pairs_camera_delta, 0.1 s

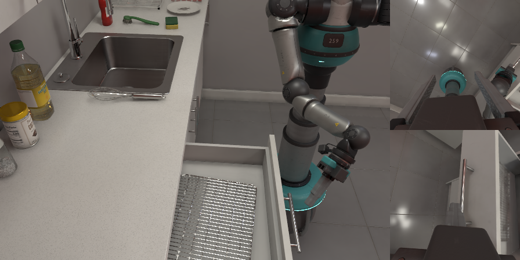R 338 211 987, -54 83 14, -82 -48 -31, 0. L 666 -73 853, 0 77 64, -86 33 -40, 80. Camera 1631, 0 -77 -64

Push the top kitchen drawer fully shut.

R: position x=-7 y=+26 z=+21 rotation rx=+0.1 ry=+0.0 rz=-0.3 grip=+1 | L: position x=+0 y=+0 z=+0
